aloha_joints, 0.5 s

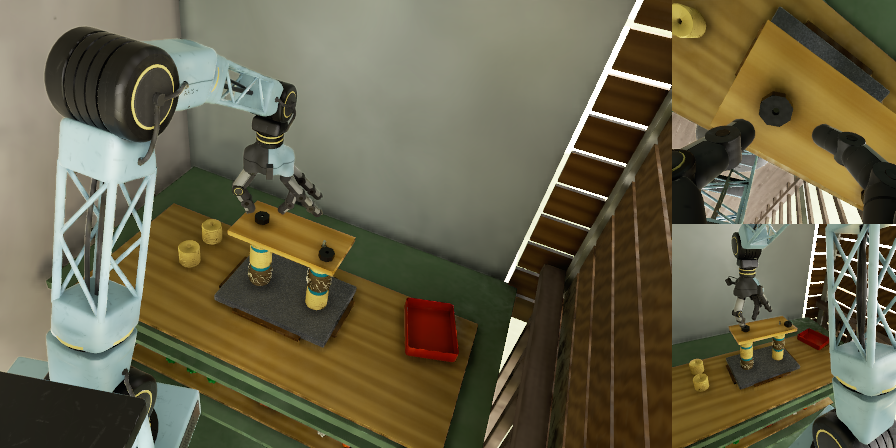R joints 15 12 1 108 0 60 61, 609 -140 296, 0 0 -100, 25 -97 0, 53, tips 0 -39 176, 30 125 157, 0 37 178, -30 119 162. Torso joints 466. Camera -345 -345 1062, 77 3 -64, 13 -98 12
[0.260, 0.211, 0.010, 1.881, 0.001, 1.054, 1.064, 0.34, 0.000, -0.039, 0.176, 0.030, 0.125, 0.157, 0.000, 0.037, 0.178, -0.030, 0.119, 0.162, 0.466]

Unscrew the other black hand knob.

[0.269, 0.244, 0.047, 1.913, -0.009, 0.988, 1.236, 0.35, 0.000, -0.040, 0.176, 0.030, 0.125, 0.157, 0.000, 0.037, 0.178, -0.030, 0.124, 0.156, 0.466]
